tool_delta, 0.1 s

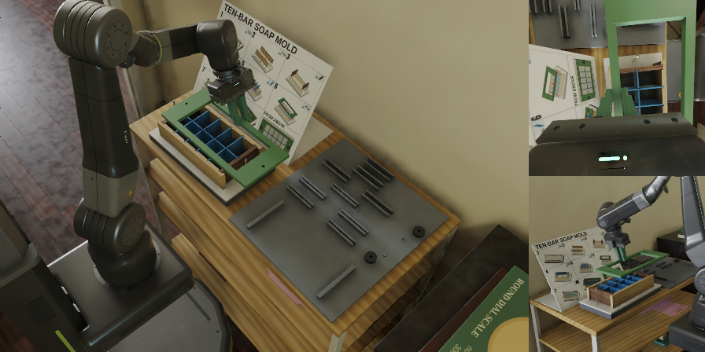R -65 943 949, 20 95 -23, -73 -1 -68, 16. Base. Camera 1824, 0 78 63, 100 0 0

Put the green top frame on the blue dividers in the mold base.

R451495494500499499485
